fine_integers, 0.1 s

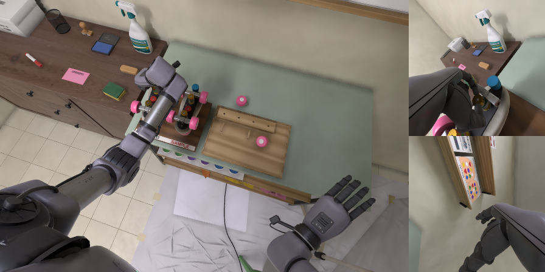R 444 -256 299, 75 -49 -44, 58 16 80, 96, tips 15 -12 123, 26 105 124, 5 106 125, -16 106 122, -40 102 103. L 505 474 157, 0 -1 -100, -9 -100 1, 10, tips 16 -27 107, 22 -61 108, 5 -43 71, -11 -40 64, -27 -37 57. Base. Head 33 69. Camera 207 30 869, 30 20 -93, 54 -84 0
44358,-25569,29874,15260,13637,3341,9600,1504,-1199,12309,2592,10544,12443,500,10621,12529,-1610,10621,12173,-3973,10205,10317,50475,47424,15740,31310,-1395,-70,1013,1632,-2721,10736,2222,-6138,10820,500,-4330,7120,-1135,-3997,6351,-2707,-3750,5708,0,0,0,5745,12011

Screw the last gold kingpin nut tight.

44381,-25532,29891,15259,13625,3341,9600,1500,-1193,12310,2591,10539,12445,500,10616,12531,-1610,10615,12175,-3972,10200,10320,50602,47613,15740,30185,-8401,94,0,1621,-3187,10639,2223,-5654,10646,500,-4330,6820,-1135,-3997,6051,-2703,-3749,5585,2,4,0,5719,12002
